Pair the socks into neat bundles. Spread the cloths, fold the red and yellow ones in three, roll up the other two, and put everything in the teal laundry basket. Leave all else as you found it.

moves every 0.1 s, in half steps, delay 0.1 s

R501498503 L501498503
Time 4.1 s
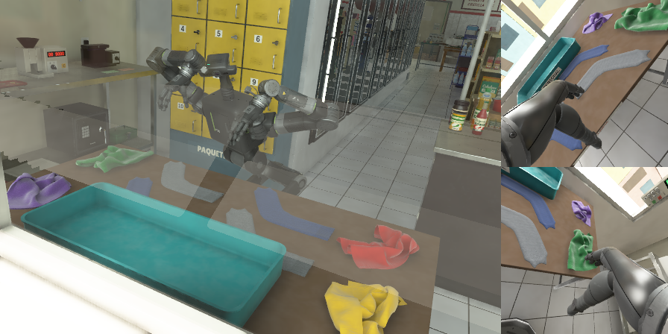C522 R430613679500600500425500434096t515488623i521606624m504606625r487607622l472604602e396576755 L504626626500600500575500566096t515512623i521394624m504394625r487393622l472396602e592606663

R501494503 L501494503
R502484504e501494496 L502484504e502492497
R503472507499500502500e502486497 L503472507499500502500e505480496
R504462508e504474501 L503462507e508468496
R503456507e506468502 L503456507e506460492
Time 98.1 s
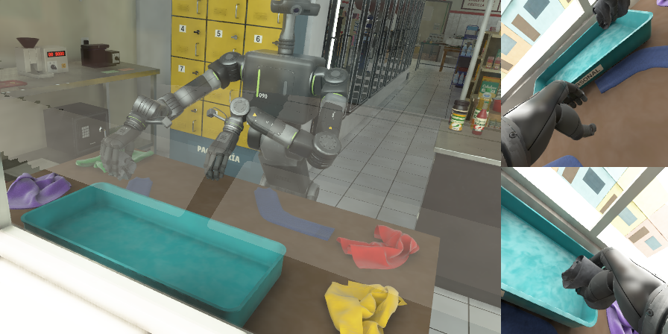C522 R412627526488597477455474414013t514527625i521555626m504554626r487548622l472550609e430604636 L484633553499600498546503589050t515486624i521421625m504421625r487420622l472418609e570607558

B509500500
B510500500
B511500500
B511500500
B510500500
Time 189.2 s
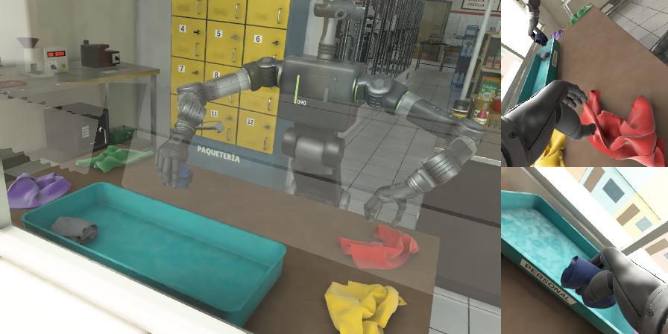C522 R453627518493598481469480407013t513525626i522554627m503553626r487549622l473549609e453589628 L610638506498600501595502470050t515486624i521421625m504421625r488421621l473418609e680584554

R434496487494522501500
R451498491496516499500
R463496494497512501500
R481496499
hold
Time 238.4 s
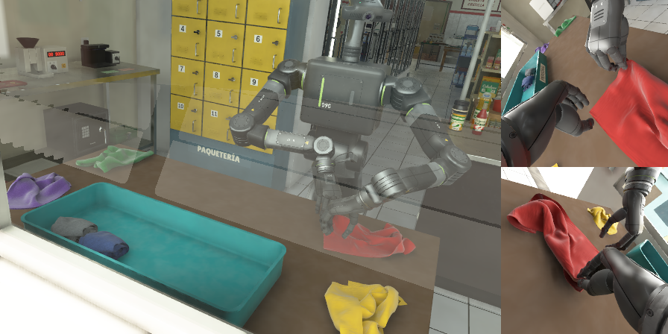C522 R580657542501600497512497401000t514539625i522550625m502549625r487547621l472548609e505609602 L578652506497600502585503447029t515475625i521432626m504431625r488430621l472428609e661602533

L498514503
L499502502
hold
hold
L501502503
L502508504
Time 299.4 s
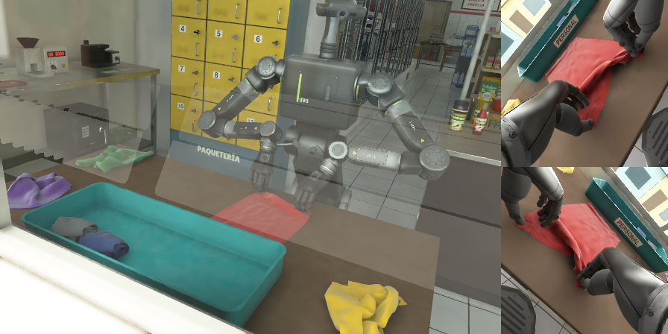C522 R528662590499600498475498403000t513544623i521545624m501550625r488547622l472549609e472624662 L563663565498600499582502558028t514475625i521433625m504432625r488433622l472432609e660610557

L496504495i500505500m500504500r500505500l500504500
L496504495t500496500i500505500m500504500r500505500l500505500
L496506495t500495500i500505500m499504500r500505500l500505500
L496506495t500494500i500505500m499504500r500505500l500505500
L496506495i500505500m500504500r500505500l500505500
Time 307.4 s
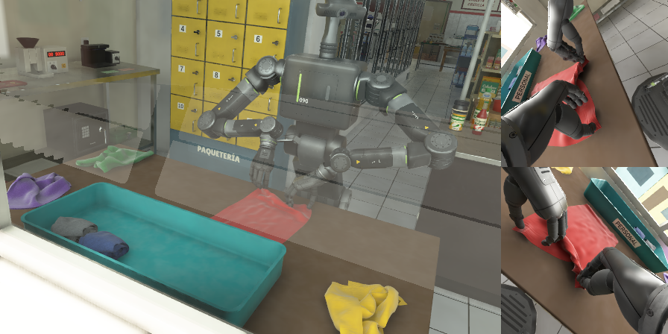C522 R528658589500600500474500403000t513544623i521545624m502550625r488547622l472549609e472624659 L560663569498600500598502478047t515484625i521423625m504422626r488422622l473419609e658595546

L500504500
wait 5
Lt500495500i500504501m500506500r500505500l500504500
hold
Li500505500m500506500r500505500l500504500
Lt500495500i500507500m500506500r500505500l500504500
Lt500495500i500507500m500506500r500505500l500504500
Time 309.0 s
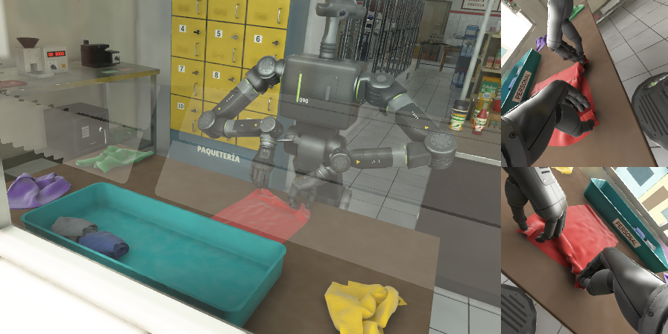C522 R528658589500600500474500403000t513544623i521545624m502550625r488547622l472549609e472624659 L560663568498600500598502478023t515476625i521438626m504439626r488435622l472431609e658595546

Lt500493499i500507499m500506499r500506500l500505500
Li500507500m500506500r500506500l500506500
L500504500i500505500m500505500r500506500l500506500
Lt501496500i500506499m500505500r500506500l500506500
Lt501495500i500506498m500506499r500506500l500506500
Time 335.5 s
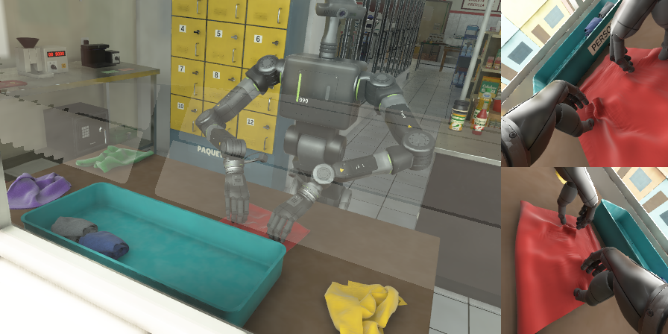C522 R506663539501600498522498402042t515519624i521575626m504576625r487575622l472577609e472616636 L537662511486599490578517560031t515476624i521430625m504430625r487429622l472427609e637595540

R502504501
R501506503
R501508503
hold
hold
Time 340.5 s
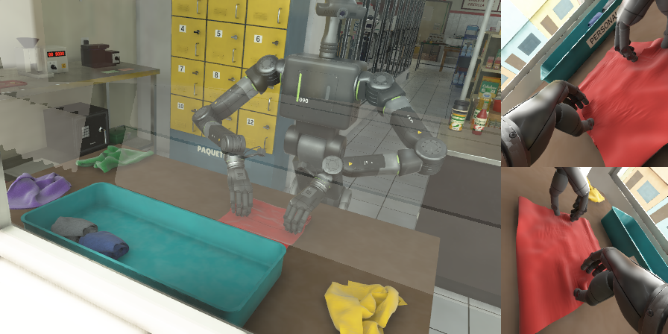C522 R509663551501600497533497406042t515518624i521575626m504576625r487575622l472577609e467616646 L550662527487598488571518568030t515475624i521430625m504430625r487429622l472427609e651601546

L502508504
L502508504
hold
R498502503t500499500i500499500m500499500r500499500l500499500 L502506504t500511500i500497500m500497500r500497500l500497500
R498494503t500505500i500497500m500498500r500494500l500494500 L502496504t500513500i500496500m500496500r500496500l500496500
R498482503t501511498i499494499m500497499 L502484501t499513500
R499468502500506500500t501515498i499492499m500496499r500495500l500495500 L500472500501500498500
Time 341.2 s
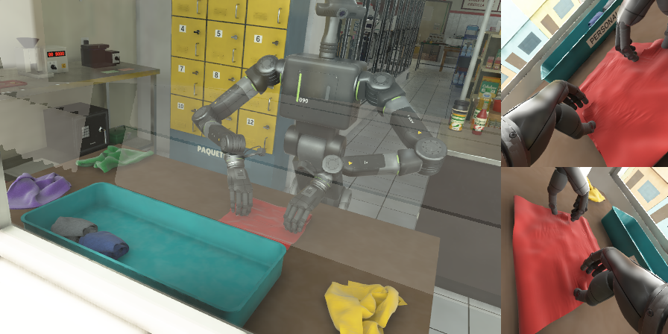C522 R508662552501600497533497406039t515520624i521573625m504574625r487572622l472574609e467616646 L550661527488599488570517569042t516484624i521427625m504427625r487426622l472424609e651601547

R498464499500512500500t500497500i500502500m500501500r500504500l500504500 L498466499502500497500t499499500
R494468494500522500500m500502501 L494470494503498495500t500493500
R493476493500522500500 L494478491503498495500t500492500
R495488497500514500500
hold
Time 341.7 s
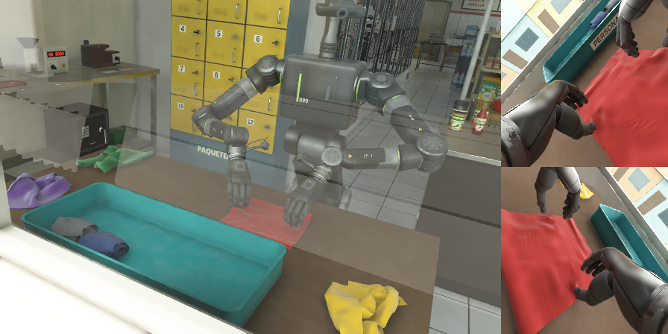C522 R507655550500600497519497402039t515520624i521574625m504574626r487575622l472576609e467615645 L549655526491599490570513570041t515482624i521426625m504426625r487425622l472423609e650597544

hold
R494496494500506500500 L497496493501500498500t500499500
R484496484500514500500 L492496483502498497500
R473496472500522500500 L484494470504498498500
R466496465500528500500 L480496462505498496500
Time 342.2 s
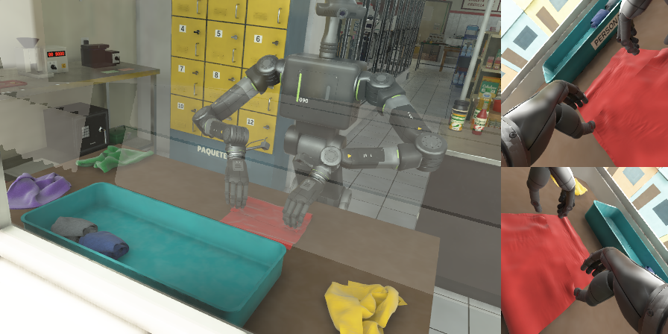C522 R505655548500600497512497401040t515519624i521574625m504574626r487575622l472576609e468616644 L548655524493599492570511571040t515481624i521426625m504426625r487425622l472423609e648597544

R465494462500530500500 L478494458506496494500
R464494464500530500500 L479494459506496494500
R469494467500528500500 L481494463505498496500
R473494472499524502500 L485494468504498498500
R479494478499518502500 L487496477502498497500
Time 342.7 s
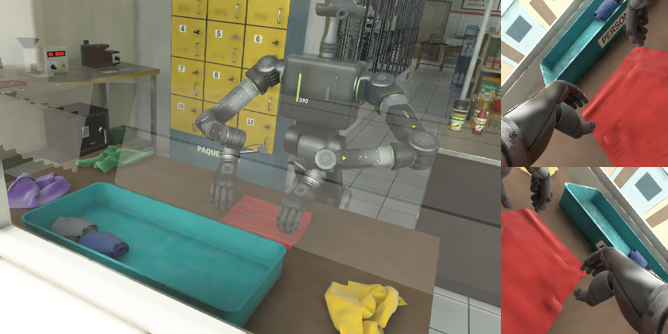C522 R496654538500600498486498401040t515519624i521574625m504574626r487575622l472576609e472617638 L543654513497600497569504573040t515481624i521426625m504426625r487425622l472423609e640594541

R485496487499512502500 L493496486501498498500
R493496493500508500500 L496496492
L501498498500500500500
hold
L501498503
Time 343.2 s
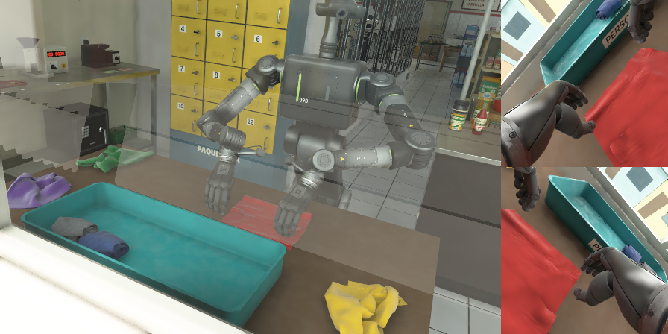C522 R493654535499600498478498403040t515519624i521574625m504574626r487575622l472576609e473617635 L542654510498600498568503573040t515481624i521426625m504426625r487425622l472423609e637594540

R501500503t500503500i500498500m500497499r500497500l500498500 Lt500497500i500503500m500502500r500503500l500502500
R503502499t500506500i500497500m500498500 L500500500500498500500t500494500m500501500
R502504497t500502500i500498500m500498500r500498500 L503504499500496500500t500498500i500502500m500502500l500501500
R506508492t500506500i500497500m500498500 L503508499500494500500t500494499i500504499m500502500l500501500e496500499
R507510490497502501500t500499500i500500501m500499500 L503510499500492500500t500501500i501500500m500501500
R508512488i500501500 L503510499500492500500i500499500
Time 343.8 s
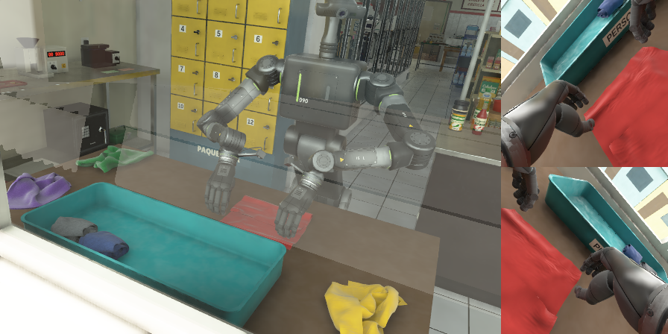C522 R493655534499600498478498403032t515524624i521571625m504572625r487572622l472575609e474617634 L542655510498600498566502575032t515476624i521429625m504428625r487428622l472425609e637594540

R508512488500504500500i500501500 L504512501500492500500
R505510489 L503510499500492500500
R507508490 L502508501500494500500
R502506494 L502506501500496500500
R502502497
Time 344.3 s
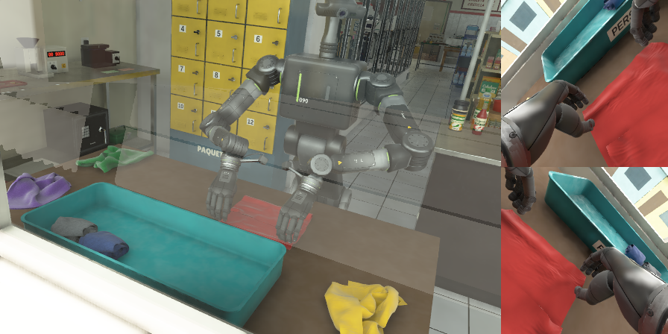C522 R495658531499600498476497403034t515523624i521572626m504571625r487572622l472575609e477618631 L542658509498600498561502579034t515477624i521429625m504429625r487428622l472426609e636596541

L502500501498498499500
R502498501
hold
hold
R499502502 L501500503
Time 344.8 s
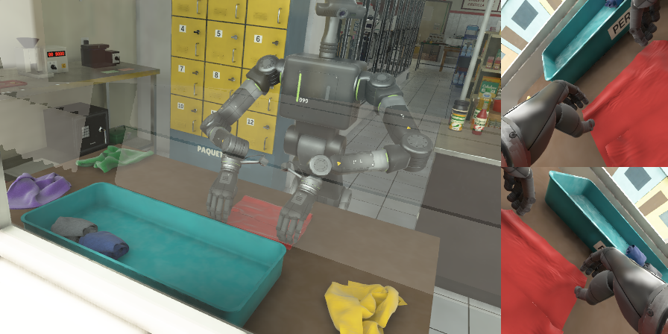C522 R495659530499600497476497403034t515523624i521572626m504571625r487572622l472575609e478618631 L543659509499600498560502580034t515477624i521429625m504429625r487428622l472426609e636596541

R499506502 L501504503
R502508501 L499508502
R502508501 L500510500
R502508501 L502510501
R501510503 L501510503
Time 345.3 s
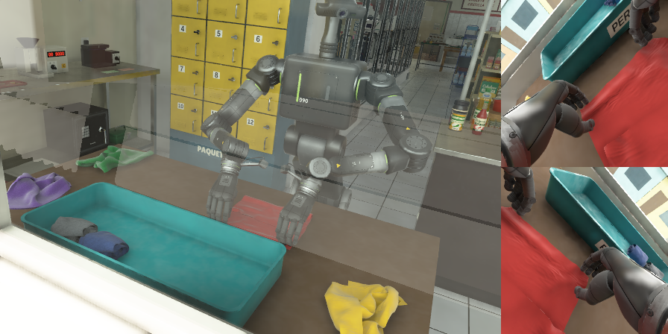C522 R495661530499600497476497403034t515523624i521572626m504571625r487572622l472575609e478619631 L543661509499600498560503580034t515477624i521429625m504429625r487428622l472426609e635597541

R501510503 L501508503
R499510502500502500500 L501508503
R499508502 L499510502
R501510503 L499510502
R501498503 L502498501
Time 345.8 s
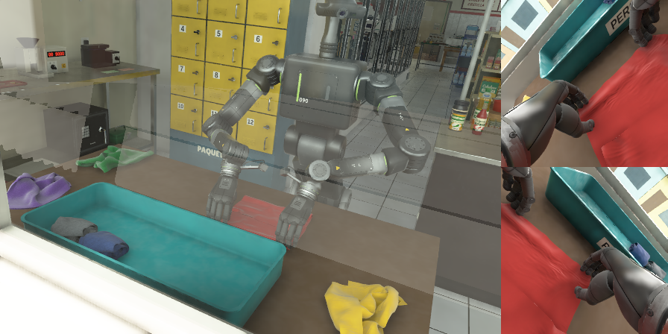C522 R495663530499600497475497403034t515523624i521572626m504571625r487572622l472575609e479619631 L542663509499600498560503580034t514478624i521429625m504429625r487428622l472426609e635598542

Rt500499501 Lt501500500
L500498500
R499498502
hold
hold
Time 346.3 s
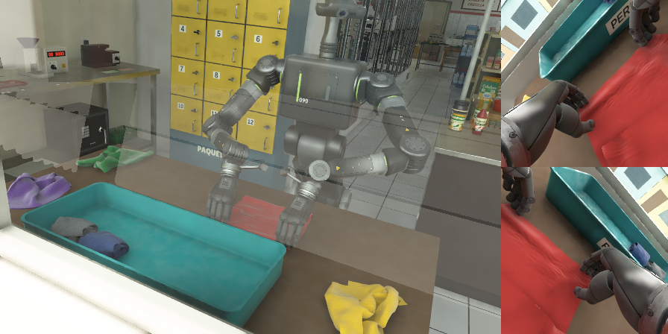C522 R495663530499600498475497403034t515522625i521572626m504571625r487572622l472575609e479620631 L543663509499600498560502580034t515478624i521428625m504429625r487428622l472426609e635598542

hold
R499502502 L499502502
R499504502
L501504503
R499506502
hold
Rt500500499
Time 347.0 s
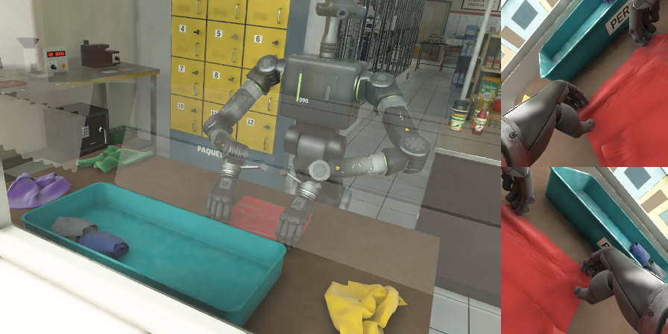C522 R495663530499600498475498403035t515522624i521572626m504571625r487572622l472575609e479619631 L543663509499600498560502580034t515477624i521428625m504429625r487428622l472426609e635599542

Lt501501501
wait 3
Rt500503501i500494500m500495500r500495500l500495500 Lt500495500i500505500m500505500r500505500l500505500
Lt500494500
R501506503i500494500m500495500r500495500l501495500 Li500505500m500505500r500506500l500505500
Rt500505500i500494500m500495500r500495500l501495500 L500506500t501494500i500505500m500505500r500506500l500505500
R500506500t500505500i500494500m500495500r500495500l500495500 Lt501495500i500505500m500505500r500506500l500505500
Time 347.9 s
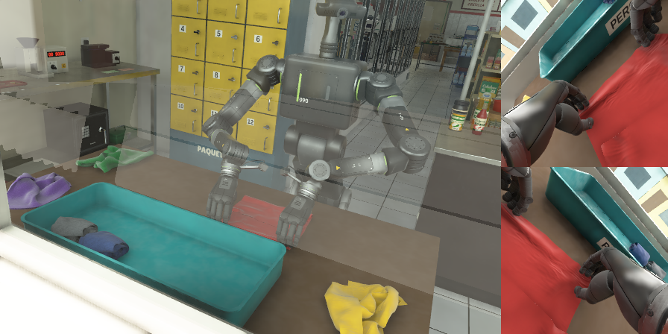C522 R495663530499600498475497403027t515523625i521565626m504566625r487567622l472569609e479620631 L543663509499600498560502580024t514473625i521434625m504434625r487434622l472431609e635598542

Rt500506500i500494500m500495500r500495500l500495500 Lt501495500i500505500m500505500r500506500l500506500
Rt500506500i500494500m500495500r500495500l500495500 Lt500494500i500505500m500505500r500506500l500506500
Rt500506500i500494500m500495500r500495500l500495500 Lt500494500i500505500m500505500r500506500l500506500
Rt500506500i500493500m500495500r500495500l500495500 Lt500494500i500505500m500505500r500506500l501506500
Rt500506500i500493500m500495500r500495500l500495500 Lt501494500i500505500m500505500r500506500l501506500
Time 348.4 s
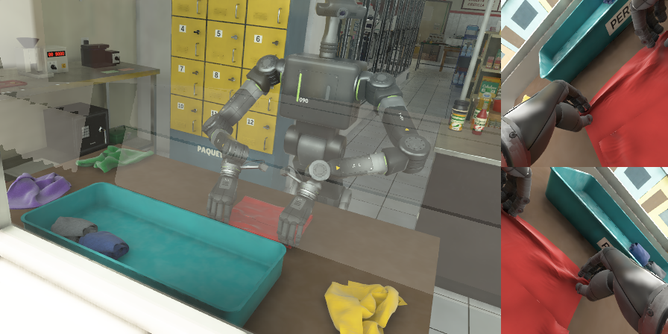C522 R495663530499600498475497403011t515530625i521556626m504558626r487558622l472561609e479620631 L543663509499600498560502580009t514466625i521442626m504442625r487444622l472441609e635599542

Rt500506500i500493499m500494500r500495500l500494500 Lt501494500i500506500m500505500r500506500l500506500
Rt500506500i500493498m500494500r500495500l500494500 Lt501493500i500506500m500505500r500506499l500506500
Rt500506500m500494500r500495500l500494500 Lt501492499i500507499m500506500l500506500
R499506502t500503499i500498499m500498499r500494500l500494500 L502506501t501496499i500507498m500506499
Rt502517494i498491496m500495497 L502506501t501489497m500503498r500501500
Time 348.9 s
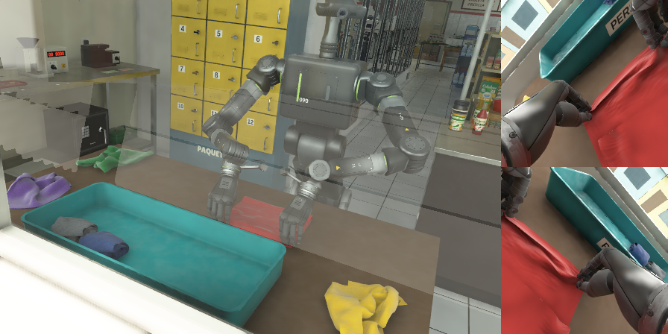C522 R495663530499600497475497403000t515535626i522550626m504551627r487551622l472552610e479620631 L542663509499600498560503580000t515462626i521447626m504448627r487452621l472450610e635598542

Rt503531487i497483493m501491495 Lt502475490i498514494m501506496
Rt505541480i497479490m501488494 Lt504462482i497520491m501510494
Lt505458478i498524489m501512494
Li498524489
Lt506462479
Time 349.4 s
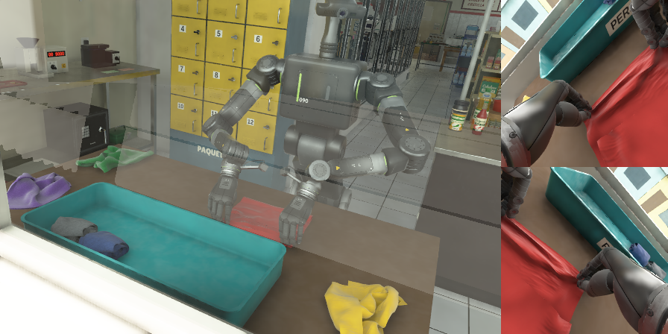C522 R496663530499600497475497403000t515537625i522549625m502549626r487547622l472549609e479620631 L542663509498600498560503580000t514458625i522447627m502449625r487453621l472451610e635599542

hold
L502506501
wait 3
R498508503
hold
R498506503500500500500
hold
hold
R499500504499500502500 L505502503500500500500
R500494507497500501500 L506494506499500502500
R502482511494500501500 L506484509496500502500
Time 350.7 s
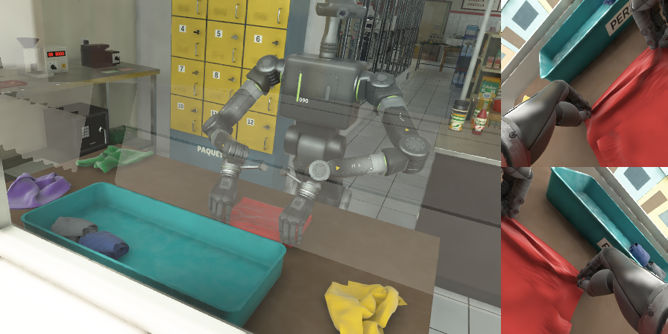C522 R496663530499600497475497403000t515538625i522550625m502549626r487547622l472549609e479620631 L542663509498600497560503580000t514458625i521447627m502449625r487453621l472451610e635599542

R503472514493500503500 L507476512495500504500
R506468516493500503500 L510472514495502504500
R507470519493500503500 L510474517495502504500
R508474520493500503500 L510476517492502504500
R509476523493500503500 L509478518492500504500
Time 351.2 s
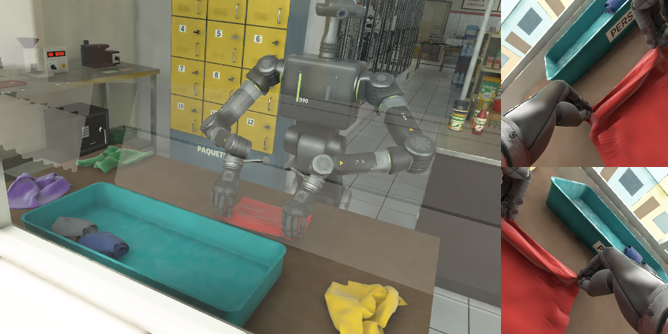C522 R497657533497600491476491403000t515538625i522550625m502549626r487547622l472548609e477620635 L544658512495600494560508579000t514458625i521447627m502449625r487453621l472451610e639598542

R509480526492500502500 L511480519495500504500
R511482527493500500500 L511482522495502504500
R513484528494500501500 L513484523495502504500
R513484528493500503500 L513486523494502506500
R513490528493498503500 L511490522495500504500
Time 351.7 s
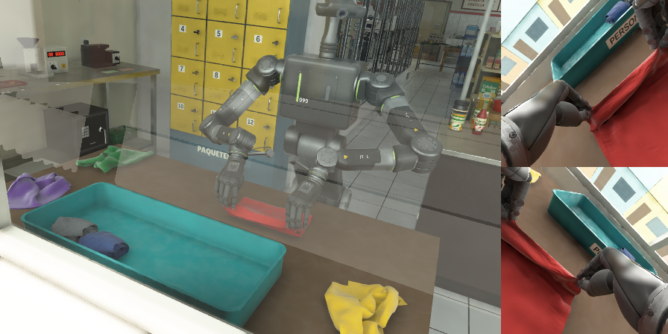C522 R500652539496599485476484404000t515538625i522549625m502549625r487547622l472548609e475622641 L546653517491599488561515578000t514458625i521447627m502449625r487453621l472451610e645598543

R510492524494498501500 L511494519496500502500
R507494519 L509494516496500502500
R505496513497500501500 L507496512
L504498508
Le502494497
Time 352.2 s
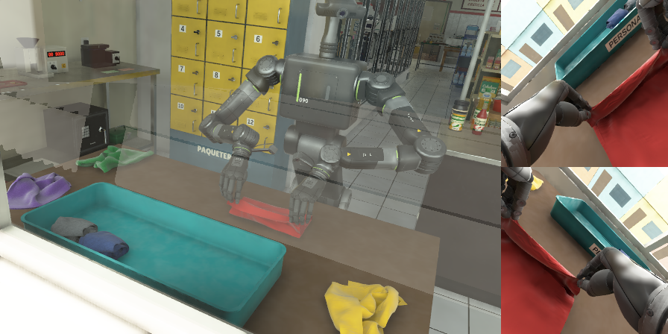C522 R502651544495598481477480405000t515538625i522549625m502549625r487547622l472548609e475623646 L549651521488598485560519577000t514458625i521447627m502449625r487453621l472451610e648599545

hold
R499498502
hold
R499498504
R502498508 L503498507497502501500
R505500513497500501500 L504498512496502502500
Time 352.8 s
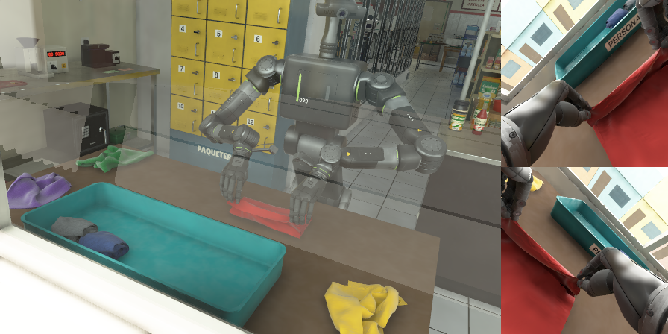C522 R502651544495598480477480405000t515538625i522549625m502549625r487547622l472548609e475624646 L549652521488598485560519577000t514458625i521447627m502449625r487453621l472451610e649598545

R510500521494500501500 L508500520495502504500
R515500527493500500500e499506526 L510500524494500506500
R516500530492502502500e499506526 L511500527492502504500
R514502529493502503500 L509500526494502506500
R514504529494500501500 L510502524494502506500
